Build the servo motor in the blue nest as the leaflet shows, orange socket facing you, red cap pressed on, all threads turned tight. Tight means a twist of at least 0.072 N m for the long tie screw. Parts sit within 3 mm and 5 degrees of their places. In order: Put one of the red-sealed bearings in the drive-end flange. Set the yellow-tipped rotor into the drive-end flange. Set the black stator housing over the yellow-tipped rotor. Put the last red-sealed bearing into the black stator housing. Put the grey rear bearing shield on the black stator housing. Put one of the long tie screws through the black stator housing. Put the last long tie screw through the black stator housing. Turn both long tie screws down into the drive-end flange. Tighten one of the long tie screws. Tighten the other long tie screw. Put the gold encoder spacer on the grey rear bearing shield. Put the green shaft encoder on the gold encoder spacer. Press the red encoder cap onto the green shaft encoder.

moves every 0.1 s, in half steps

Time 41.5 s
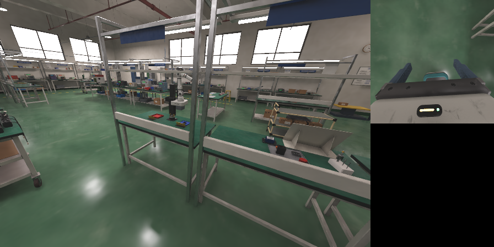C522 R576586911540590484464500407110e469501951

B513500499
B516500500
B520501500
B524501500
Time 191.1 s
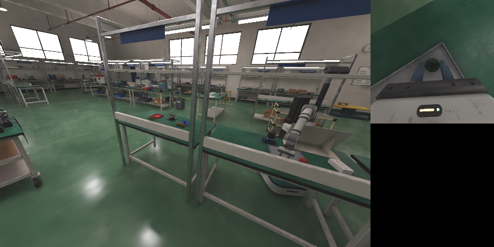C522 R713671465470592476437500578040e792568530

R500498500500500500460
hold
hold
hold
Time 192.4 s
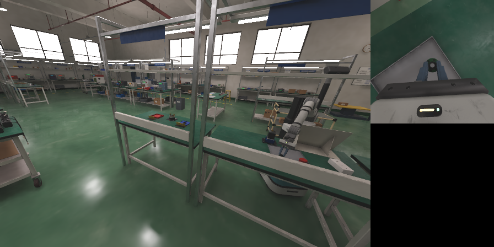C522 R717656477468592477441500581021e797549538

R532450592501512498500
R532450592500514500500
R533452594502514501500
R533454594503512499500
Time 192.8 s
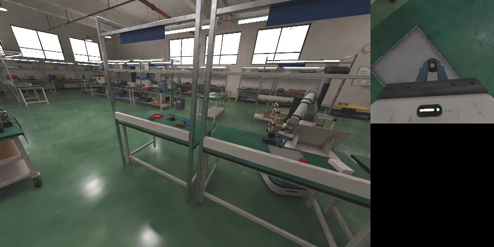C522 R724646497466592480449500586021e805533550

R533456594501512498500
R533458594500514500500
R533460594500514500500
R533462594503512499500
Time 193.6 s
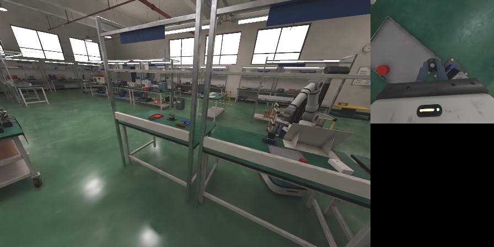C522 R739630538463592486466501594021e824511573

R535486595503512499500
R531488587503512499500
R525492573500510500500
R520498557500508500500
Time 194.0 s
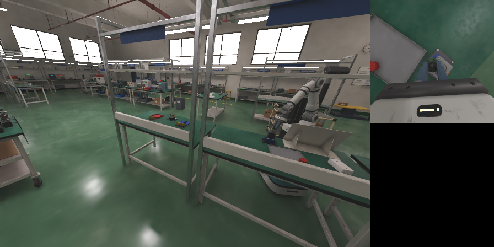C522 R746627557462592490474500597021e832507581

R512506535
R505510516
R501508504500502500500
hold
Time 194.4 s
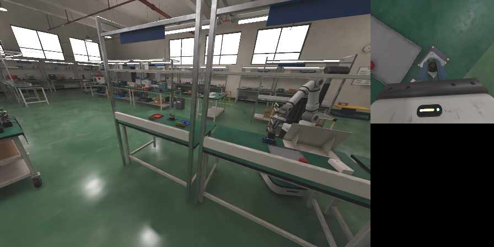C522 R748629562462592491476500597021e833506582

hold
hold
hold
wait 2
R500510500
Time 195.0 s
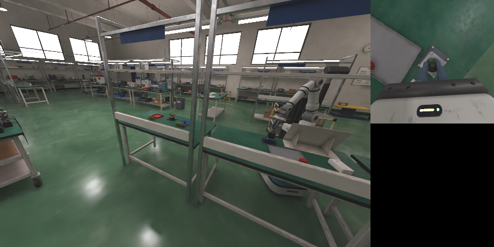C522 R748629562462592491477500597021e833506582

R500518500
R500524500
R500524500
R500520500
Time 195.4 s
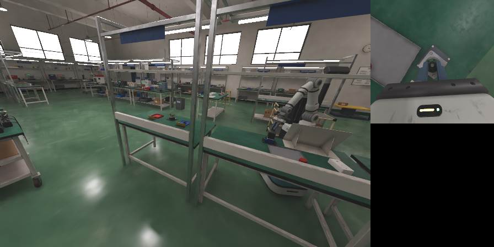C522 R748634562462592491477500597021e829508582

R498516499
hold
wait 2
R500502500500500500511
hold
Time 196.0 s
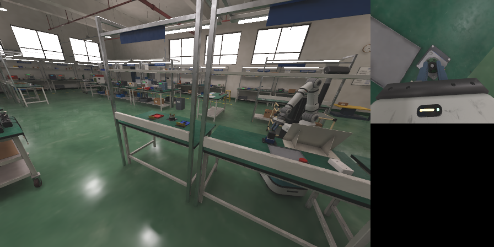C522 R748635562462592491477500597021e828508581

hold
hold
hold
hold
R500494500
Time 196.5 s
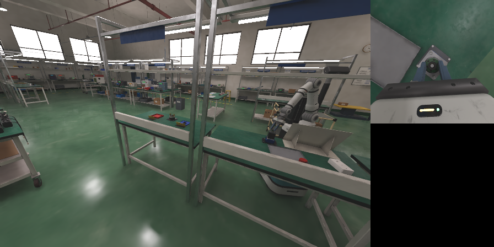C522 R748635562462592491477500597032e828509581

R500474500
R501454496
R507440477
R513440452
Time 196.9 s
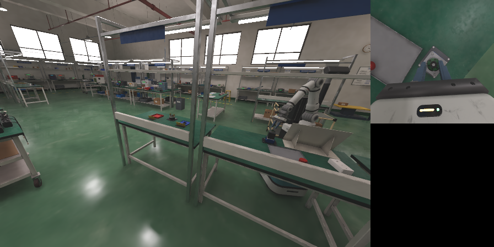C522 R748629561462592491477500597032e834506582

R519462424501502498500
R525488405501504498500
R528506396501504498500
R528510396501504498500
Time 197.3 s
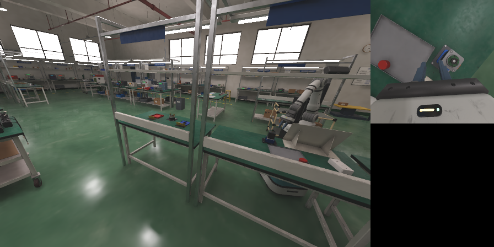C522 R753623541463592492479500598032e838505577

R528512398
R528518398498504499500
R528522398498504499500
R528526398499504497500
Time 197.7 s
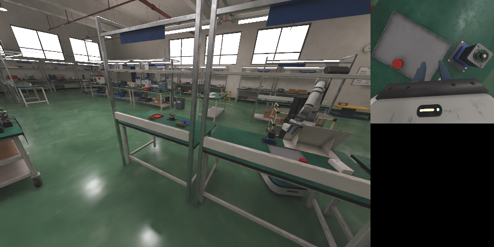C522 R759626522463593494481499598032e835508566

R527530400499504497500
R527534401
R525540405498502499500
R525546407499504497540
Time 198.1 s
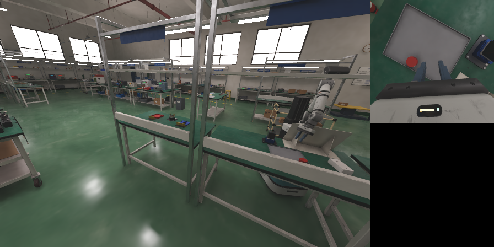C522 R765634498464593494484500599032e832514552

R525548407501504498540
R524550409501502498540
R519558420498502499540
R511564437498502499533
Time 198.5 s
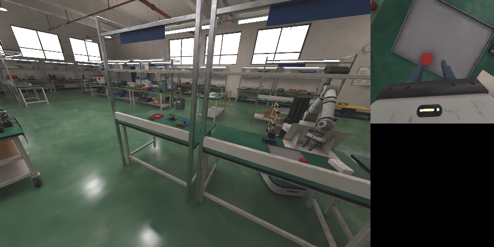C522 R770645478465593496487500599051e829525537

R504562461
R499554483500502500500
R497538495
R496524499
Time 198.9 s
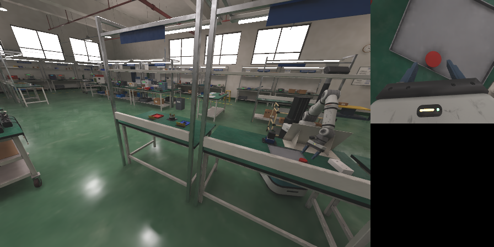C522 R770657473465594496488499599075e826533529

R497510501
R499504502
hold
hold
hold
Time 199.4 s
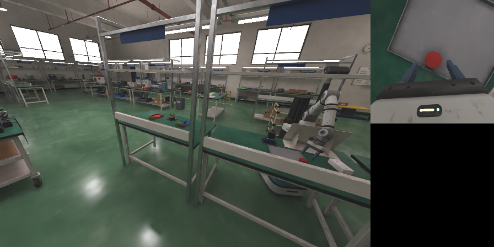C522 R770658473465593496488500599075e825533528

hold
hold
R497516503
R494532505
R489542503
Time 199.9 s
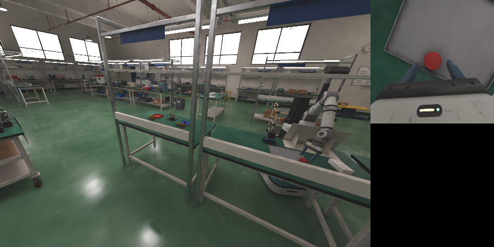C522 R770662474465594496488500599075e824535527

R485540500
R487530500
R494518500
R498506499
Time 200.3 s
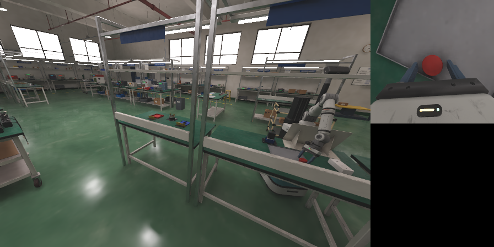C522 R767669474465594496488500599075e821540525

hold
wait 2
R500500500500500500460
R500500500500500500460
R500500500500500500460
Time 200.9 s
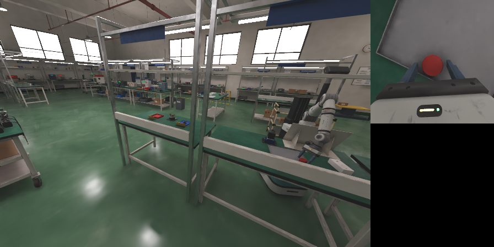C522 R767669473465593496488500599068e821540524

R500498500500500500460
R500498500500500500460
R499500502500500500490
R499488502500500500490
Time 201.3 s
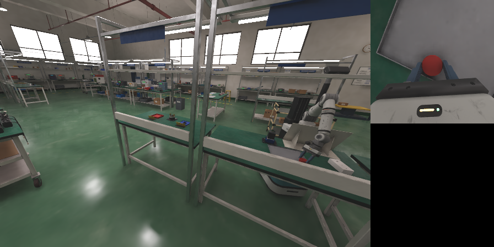C522 R767669473465593496488500599053e821540524

R499466504500500500490
R496446520
R491436550498498499500
R486434571498496499500
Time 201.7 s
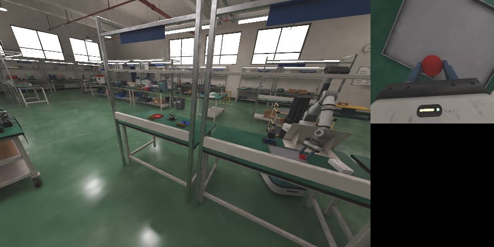C522 R766659478465593495487500599053e823533531

R483434583
R482438584502498501500
R481440586502496501500
R481442586
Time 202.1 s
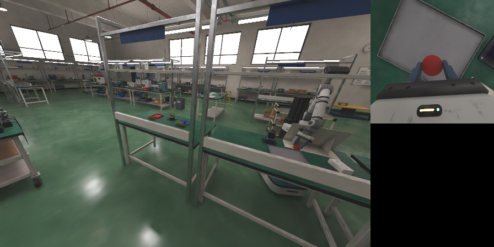C522 R762645496465593494485500599053e825520546

R481444588501498498500
R481446588501498498500
R483448589502496501500
R482450591502496501500
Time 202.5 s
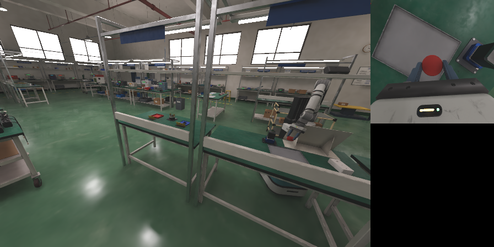C522 R758633515465594493482500598053e830512561

R480452592
R479458594500498500500
R478462596500496500500
R480468597502496501500
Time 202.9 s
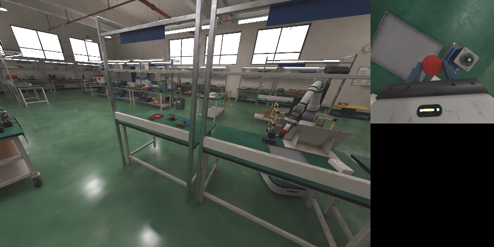C522 R754624536466594492480501598053e835507574

R480472598502496501500
R478480596
R478488590500498500500
R484508571502498501500
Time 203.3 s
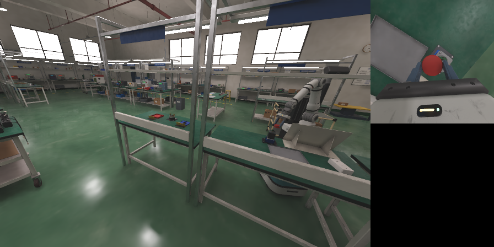C522 R749619556466594491478501598053e838505582

R491532541502498501500
R497540518
R497530503
R500516500
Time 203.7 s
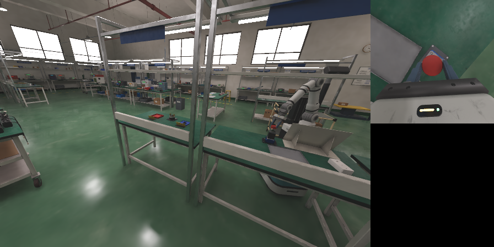C522 R748626562466594492477500597053e834506583

R503506499500498500500
R500500500
hold
hold
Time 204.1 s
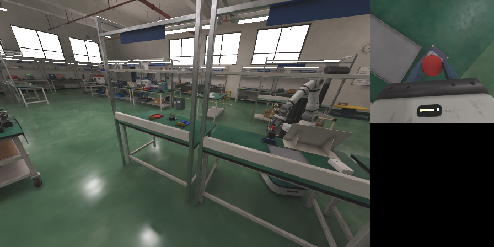C522 R748627562466594491476500597053e833506583

hold
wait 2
R500516500
R498532499
R498538499
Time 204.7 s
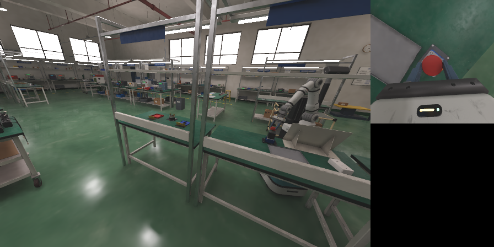C522 R748631562466594491476500597053e831507582

R500534500
R502528501
R500524500
R500520500
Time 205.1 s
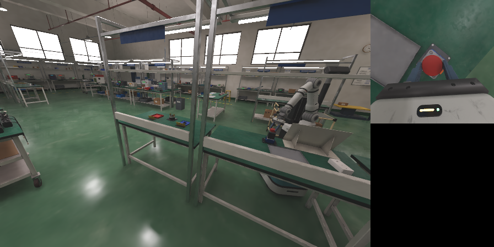C522 R748635562465593491476500597053e827509581

R498524499
hold
R498524499
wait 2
R498516499
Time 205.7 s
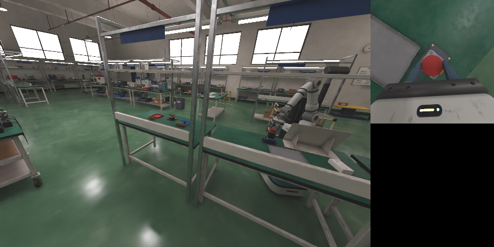C522 R748636562464593491476500597053e827509581

R498508499
R498502499
R498498499
R498496499
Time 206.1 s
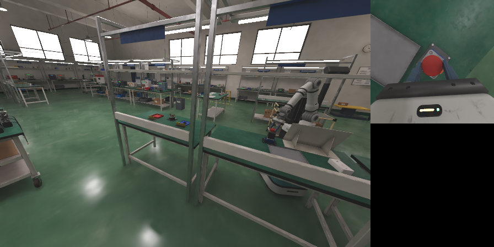C522 R748636562466594491476500597053e827509581

hold
hold
R498498499
R498500499500500500517
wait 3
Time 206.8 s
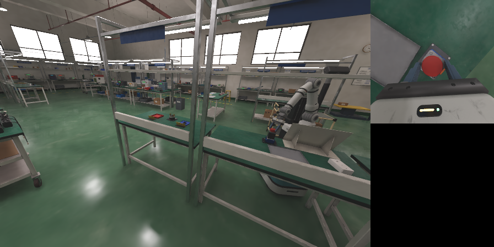C522 R748636562466594492476500597063e827509581

hold
hold
R502496501
R508478502
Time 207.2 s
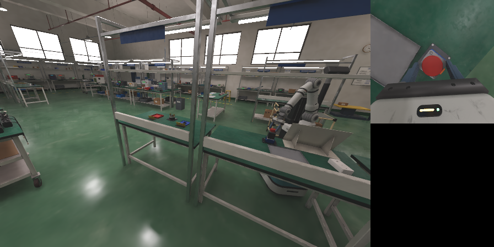C522 R748635562466594492476500597070e827509581

R515456505
R520434504
R522422505500500500520
R518426503
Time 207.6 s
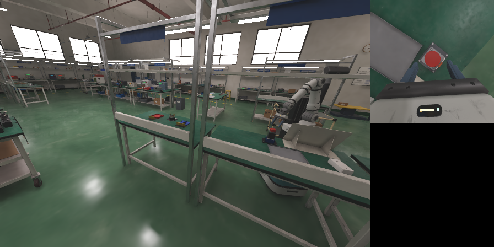C522 R752620563466593492476500597078e839504584

R513440504
R510460503
R506476502
hold
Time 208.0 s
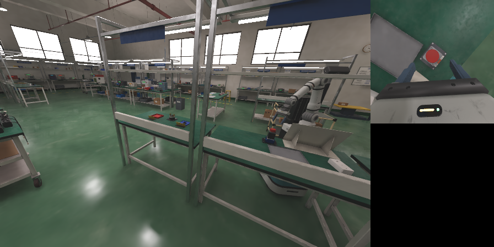C522 R754613563466594492476500597090e847502586

R500498500
hold
hold
hold
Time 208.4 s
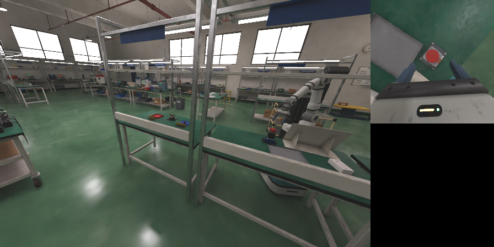C522 R754612563466594492476500597090e848502586

hold
hold
hold
